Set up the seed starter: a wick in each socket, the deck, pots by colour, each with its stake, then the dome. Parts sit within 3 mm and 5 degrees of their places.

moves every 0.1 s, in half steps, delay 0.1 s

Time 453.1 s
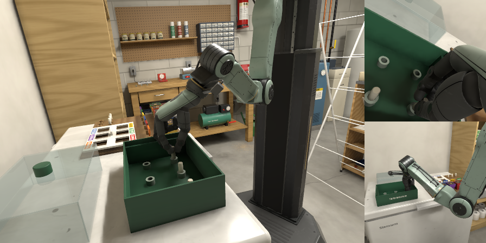C518 R491561380496600500400496503001t520546649i531564649m508569650r486550571e574539445

R500512500
R500504500
hold
hold
Rt499503499i500501500
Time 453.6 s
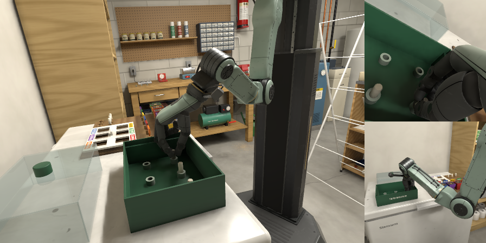C518 R491564380496600500400496503001t520546649i531564649m508569650r486550571e574539446

Rt500501500i500501500m500499500
Rt500499500m500501500
hold
Rt500499500i500501500m500501500
Rt500499500m500501500
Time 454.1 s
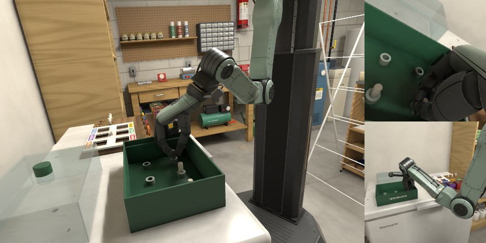C518 R491564380496600500400496503003t520545649i531565649m508570650r486550571e574539446

Rt500497500i500504500m500503500
Rt500494500i500507501m500507500r500499502
Rt500494500i500507501m500505500r500499505
Rm500501500r500499506
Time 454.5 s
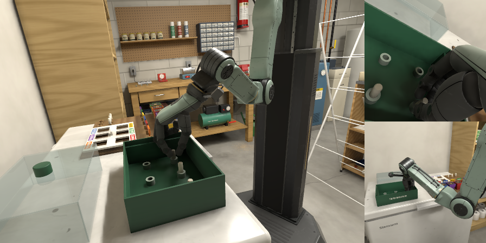C518 R491564380496600500400496503010t520542649i531569649m508573650r486550572e574539446

Ri500502500r500499505
Ri500501500r500499503
R500496500
R500476500r500500501
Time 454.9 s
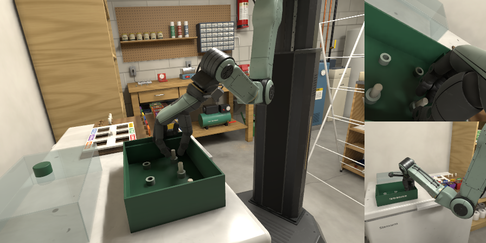C518 R491564380496600500400496503017t520538649i531574650m508575650r486548578e574539446

R498456504
R489444515
R475444531
R457456553501498503500
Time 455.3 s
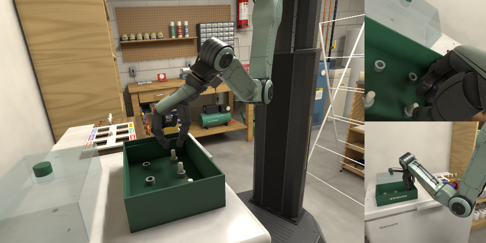C518 R490555382495600500400495503017t520538649i531574650m508574650r486548579e572539444

R441468572500498504500
R434484582500498504500
R431494585500498504500
R431502585500498504500
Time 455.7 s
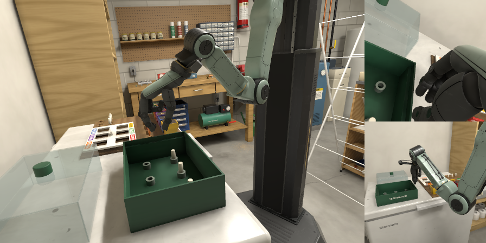C518 R479548396493600499400493502017t520538649i531574650m508574650r486548579e569538447

R432506583502498505500
R432508583501498507500
R431508585499498506500
R431508585500498504500
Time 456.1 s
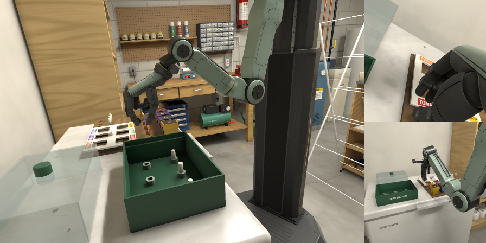C518 R463549415490600499400490500017t520538649i531574650m508574650r486548579e566538452

R431508585502498505500
R431508585501498507500
R431508585499498506500
R431508585500498504500
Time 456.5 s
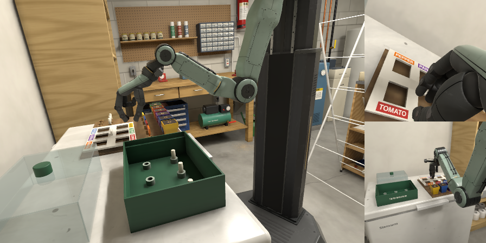C518 R448551434487599499401487498017t520538649i531574650m508574650r486548579e560537456

R430508583502498505500
R430508583501498507500
R432508583499498506500
R431508585499498506500
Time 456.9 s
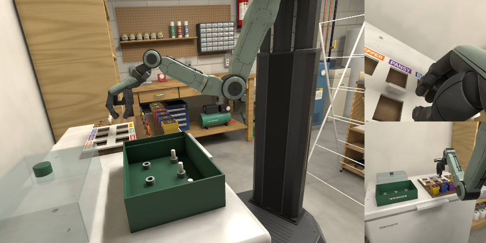C518 R432552452484599499401484496017t520538649i531574650m508574650r486548579e550534461

R432510583502498505500
R434512578502498505500
R440512570500498504500
R461512548
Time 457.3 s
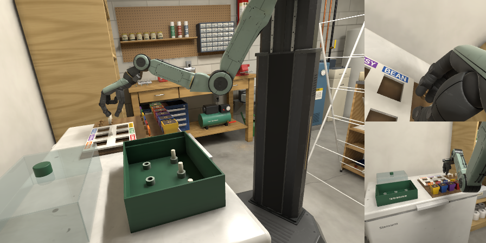C518 R417554471481598499402481494017t520538649i531574650m508574650r486548579e539529468

R480512526501500503500
R492510507501500503500
hold
hold
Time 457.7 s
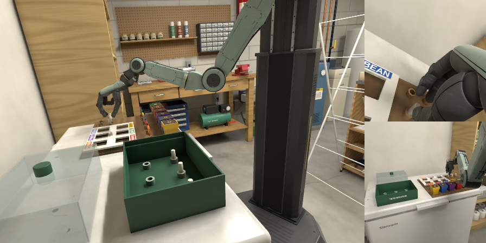C518 R411557478480598498402480493017t520538649i531574650m508574650r486548579e535526471

R499522497t500502500i500498500m500498500
R499542497t500505500i500495500m500495500
R501532498i500495500m500494500
Rt499505500i500495500m500494500
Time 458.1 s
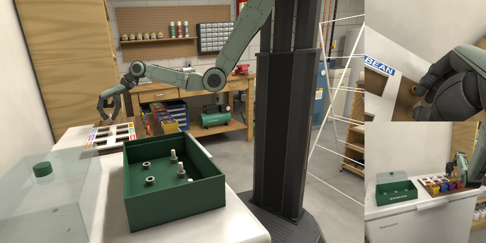C518 R411562478480598498402480493013t520540649i531572650m508572650r486548579e536527471

Rt499505500i500495500m500494500
Rt500505500i500495500m500497500
R500496500t500500499i500494500m500500499
R500488500t500504498i499499499m500496498
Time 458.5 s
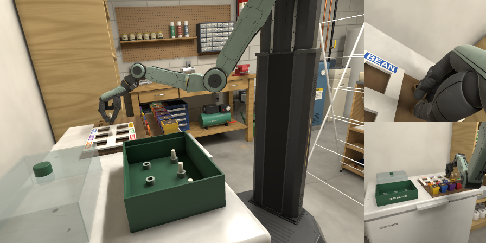C518 R411563478479598499402479493003t520544649i531566650m508567651r486548579e536527471

R500470500t500506498i499500499m500495498r500500497
R502458495t500505499m500496499r500500496
R511454476
R523458453t499504499r500501497
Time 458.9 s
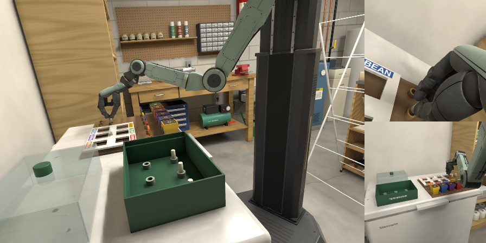C518 R412557478479598499402479493002t520544649i530565650m508567651r486549577e535527471

R537466427500502500500
R547474411t499505499r500501498
R550482404500502500500m499496498r500500498
R549486401r500500498
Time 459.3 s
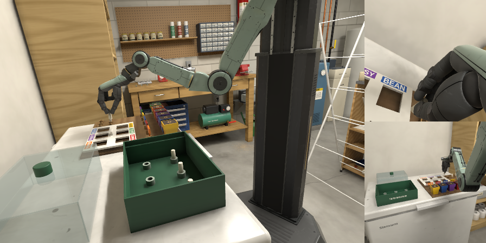C518 R419549463479598499402479494002t520544649i530565650m508567651r486550574e541530465

R549490401499502497500t499505498
R551492402m500496498r500501499
R551494402500502500500
R548494403500502500500
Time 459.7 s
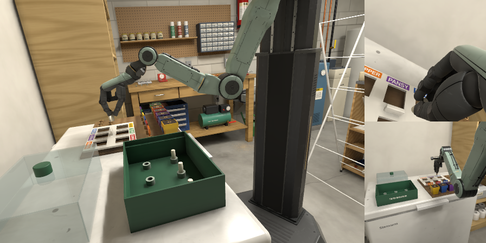C518 R430547442479598499402479496002t520545649i530565650m508567650r486550572e549533457

R551494402
R549494401
R549496401498502499500
R550494404
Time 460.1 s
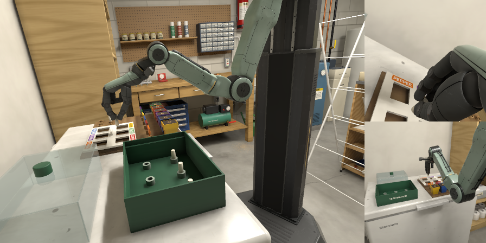C518 R441545420479598500402479497002t520544649i530565650m508567650r486550571e555535451

R550492404501502498500
R551494402
R549494401
R550494404498502499500t498505499
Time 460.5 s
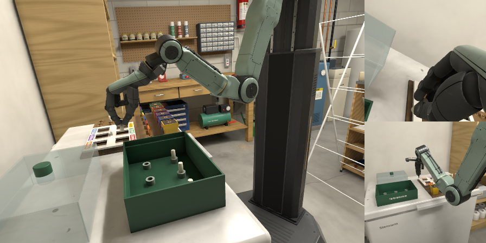C518 R452544399479598500402479499002t520545649i530565650m508567650r486550571e558535444

R550494404
R549494401
R549494401500502500500
R550496404
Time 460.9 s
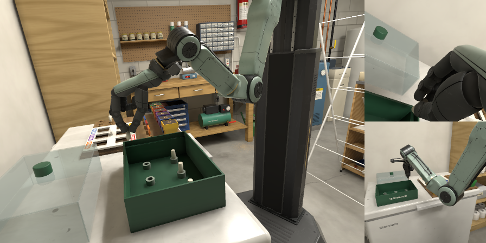C518 R463543377479598500402479500002t520544649i530565650m508567650r486550571e559533435

R551500402
R550506404499502497500
R550514404
R548524408
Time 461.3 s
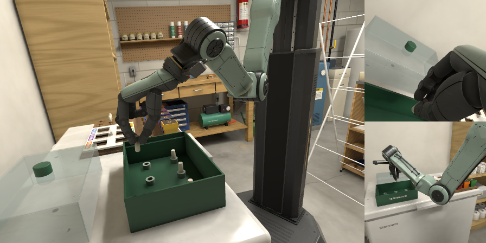C518 R474543356479598501402479502002t520544649i530565650m508567650r486550571e560530423

R540538421500500500500
R532550440
R518554464
R507546484498500499500
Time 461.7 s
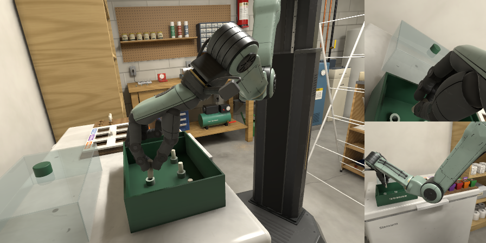C518 R483551338479598502402479503002t520545649i530565650m508567650r486550571e563526414

R502528496
hold
Rt498504499
Rr500499501
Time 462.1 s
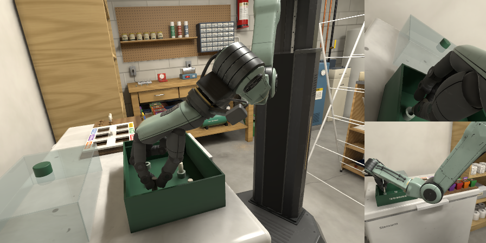C518 R484557336480598501402479503002t520545649i530565650m508567650r486550571e563526414

hold
hold
R499500502
R499498502
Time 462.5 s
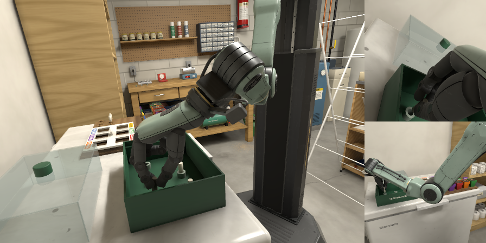C518 R484557336480598501402480503002t519544649i530565650m508567650r486549572e563526414

hold
hold
hold
R497502501495500498500
R495504502491500496500
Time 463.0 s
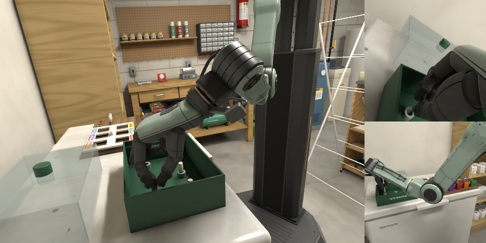C518 R484557336480598501402480503002t519544649i530565650m508567650r486549572e563526414

R497510503493500497500
R500514500
R500518500
R500518500
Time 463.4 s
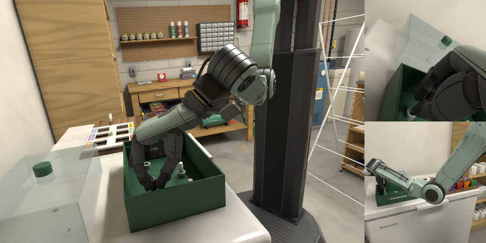C518 R483559336482598496402482504002t519544649i530565650m508567650r486549572e563527416

R498518499
R497516501
R497512501
hold
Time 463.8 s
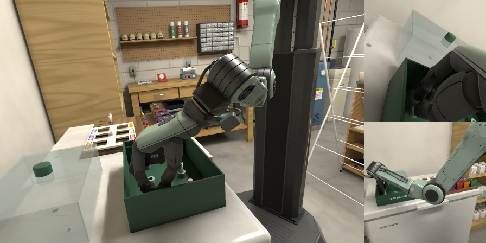C518 R483563336482598496402482504002t519544649i530565650m508567650r486549572e563527417

hold
hold
Rt500502499m500498499
Rt500501500m500499500
Rt500499500i500501500m500501500
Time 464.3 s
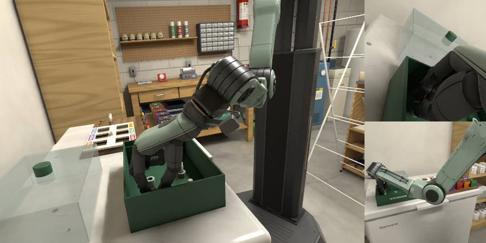C518 R483564336482598496402482504003t519544649i530565650m508567650r486549572e563527417

hold
Rt500499500i500502500m500501500
Rt500499500i500502500m500501500
Rt500495500i500505500m500506500
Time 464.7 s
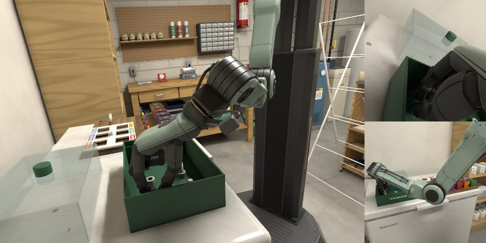C518 R483564336482598496402482504005t519542649i530566650m508568651r486549572e563527417

Rt500494499i500507500m500507499r500499504
Rt500496499i500506500m500505499r500499505
Rr500499505
Rr500500503
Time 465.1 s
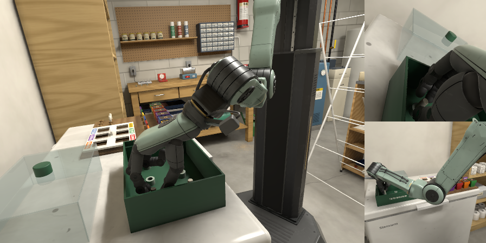C518 R483564336482598496402482504017t519537649i530573649m508575650r486548576e563527417

Ri501501500r500500502
R500488500
R499466502r500500501
R495450511
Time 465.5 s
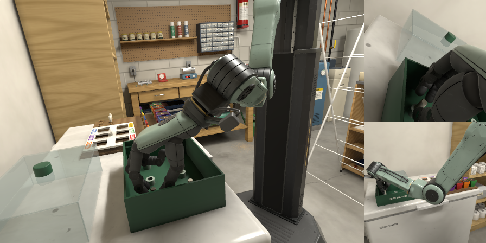C518 R483562336482598496402482504018t519537648i531574649m508575650r486548579e563527417

R489446526
R477452547
R464462571502498501500
R456472588
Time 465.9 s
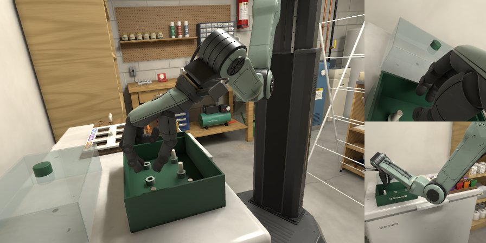C518 R479551344482598496402482504018t519537648i531574649m508575650r486548579e562528418

R455482596
R453492595502498501500
R453498595
R453500595
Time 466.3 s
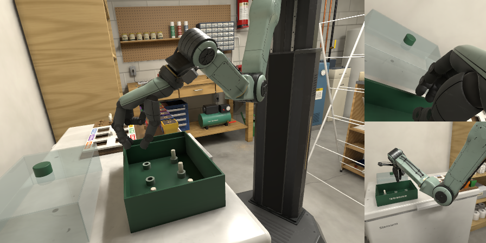C518 R469547365481598496402481502018t519537648i531574649m508575650r486548579e560532429

R452502597502498501500
R452504597
R454504598
R453504595
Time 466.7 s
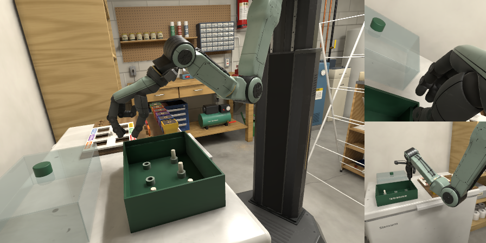C518 R459548386481598497402481500018t519537648i531574649m508575650r486548579e560535439

R453504595502498501500
R453504595
R453504595501498503500
R455504596
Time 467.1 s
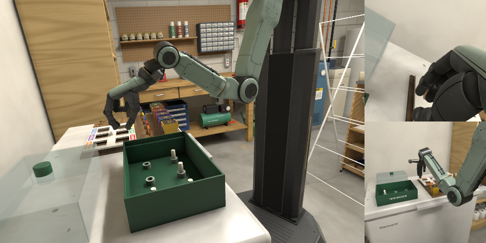C518 R448549407481598497402481499018t519537648i531574649m508575650r486548579e558536447

R455504596
R453504595502498501500
R453504595
R452502597
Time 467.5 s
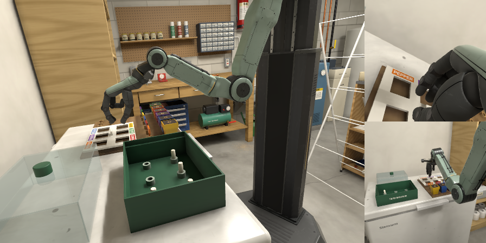C518 R438550428481598497402481497018t519537648i531574649m508575650r486548579e555536453

R452504597502500501500
R453504595501498503500
R453502595501498503500
R455504596
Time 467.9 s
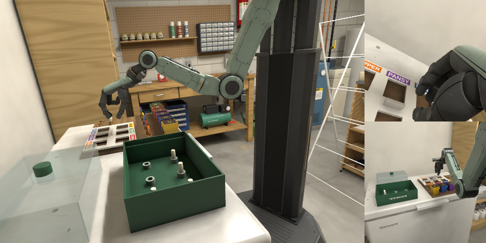C518 R427551450480598497402480496018t519537648i531574649m508575650r486548579e548533460

R453504595502498501500
R453504595
R455506596
R456510592503500503500
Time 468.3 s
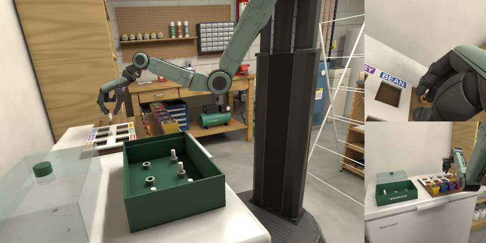C518 R417552471480598498402480494018t519537648i531574649m508575650r486548579e539529467

R457514586503498503500
R467518568
R481520542
R493518516
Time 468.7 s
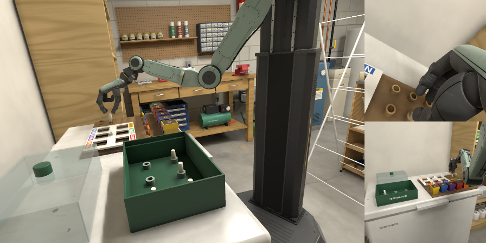C518 R408555488479598498402479493018t519537648i531574649m508575650r486548579e532524475

R498508504
hold
hold
hold
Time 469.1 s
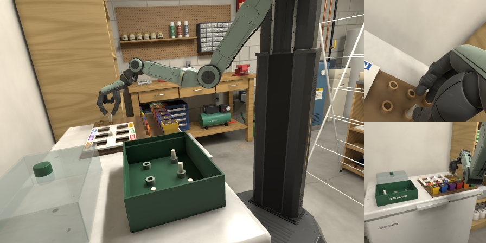C518 R408557489479598498402479493018t519537648i531574649m508575650r486548579e531523476

hold
hold
R503500499
hold
hold
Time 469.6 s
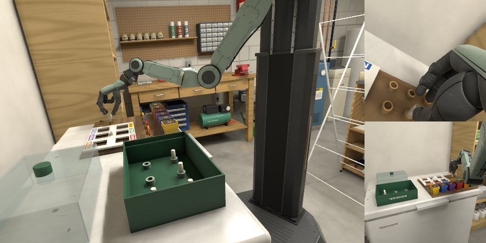C518 R408557489479598499402479493018t519537648i531574649m508575650r486548579e531523476

hold
R501524498t500503500i500498500m500497500
R501542498t500504500i500496500m500495500
R501532498t500504500
Rt500504500i500496500m500495500
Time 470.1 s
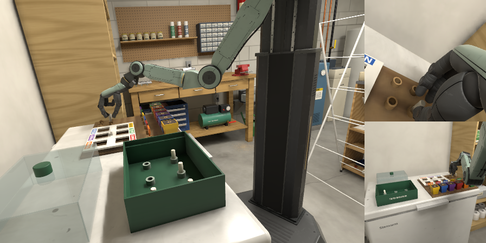C518 R408562489479598499402479493014t519539648i531573650m508572650r486548579e532524476

Rt500503500i500496500m500495500
Rt500503500i500496500m500495500
R500494500t500499500i500496500m500499500
R500486500i500496500m500501500
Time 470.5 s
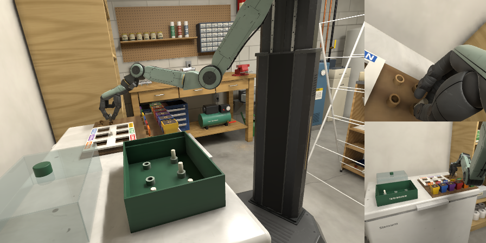C518 R408563489479598499402479493005t520543649i531568650m508567650r486548579e532524476

R500470500i500496500
R502460495t500503499i499500500m500498499
R513458475t500506499i499500500m500496499r500500497
R526462452r500500496
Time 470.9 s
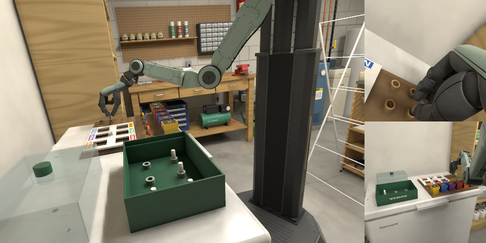C518 R408557488479598498403479493004t520542648i531564650m508568650r486548579e532524476

R539470428500502500500i500499499
R547478409t500505499i500498499m500496498r500500497
R551486402501502498500r500501497
R551488400r500501497
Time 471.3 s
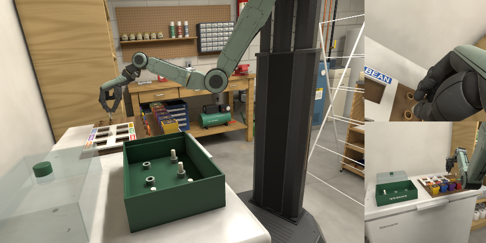C518 R416550474478598499403478494002t520544649i531564649m508567650r486548575e538528469

R551492400498502499500
R551494400498502499500r500501498
R551494400
R551492400501502498500
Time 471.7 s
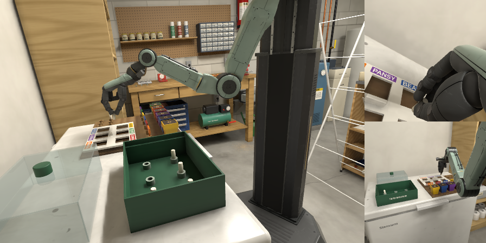C518 R428548452479598499402479496002t520544649i531564649m509567650r486550572e548533461

R551494400
R551494400498502499500
R552492403498502499500
R552492403
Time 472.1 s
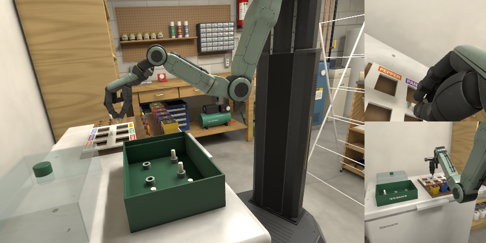C518 R439547430479598500402479498002t520544649i531564649m509567650r486550571e555536454

R551494402500502500500
R551494400
R551492400
R551492402499502497500
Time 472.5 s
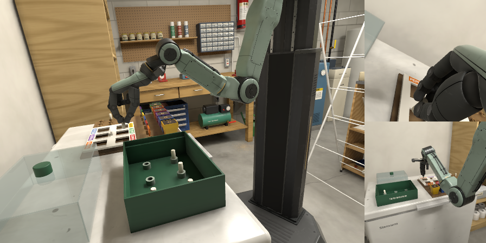C518 R451545408478598500402478500002t520544649i531564649m509567650r486550571e560536448

R551494402
R551496400
R551498400500502500500
R552502403
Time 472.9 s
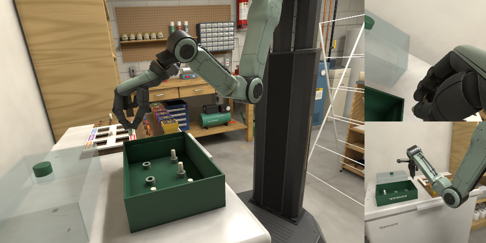C518 R462544387479598500402479501002t520544649i531564649m509567650r486550571e561535440

R552510403
R549520406498502499500
R543536419
R534548434
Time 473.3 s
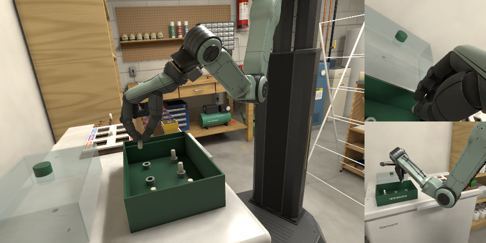C518 R473546365479598501402479503002t520544649i531564649m509567650r486550571e563533430

R520552461
R510544483
R503526497
hold
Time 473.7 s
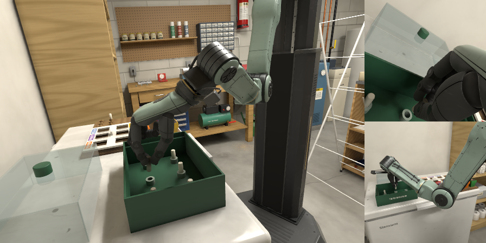C518 R479556355479598501402479503002t520544649i531564649m509567650r486550571e565532427

Ri499500500
R500500500
hold
R497502501495500496500
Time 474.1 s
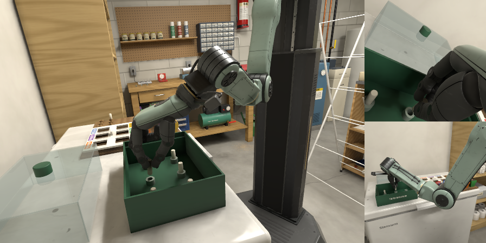C518 R479557355479598500402479503002t520544649i530564649m509567650r486550571e565533428

R497504503490500493500
R497510503
R498514504
R500516500
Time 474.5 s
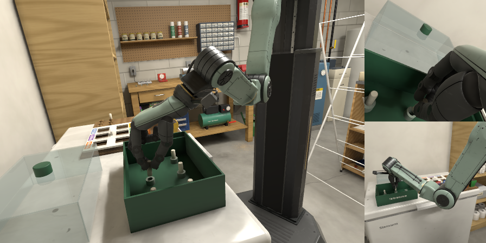C518 R478559356482598496402482504002t520544649i530564650m509567650r486550571e565533429

R500516500
R498518499
R496518500
R497512501
